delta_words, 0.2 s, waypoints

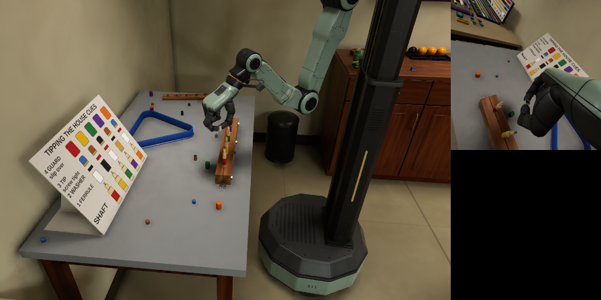R -22 593 1021, -3 100 -2, -87 -3 -49, 2, tips 22 39 128, 25 66 131, 8 54 76, -14 52 67. Base. Camera 767, 0 55 83, 100 -1 0

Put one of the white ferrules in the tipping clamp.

R right 0 tipaway 0 close 2t501504498i501496498m500499501r500500500 B500500522
